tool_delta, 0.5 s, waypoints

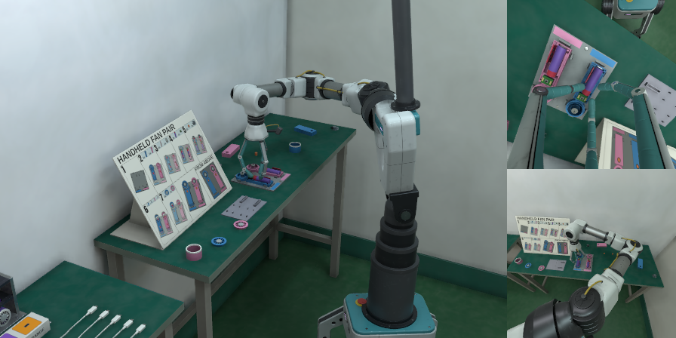R 11 1054 2097, 2 100 -1, -48 0 -88, 31, tips 0 -22 199, 18 11 199, -18 11 199. Base. Camera 1097, 0 44 90, 100 0 0

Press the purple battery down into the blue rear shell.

R500500494500500500501t500500499i501501500m500500500 B500500500
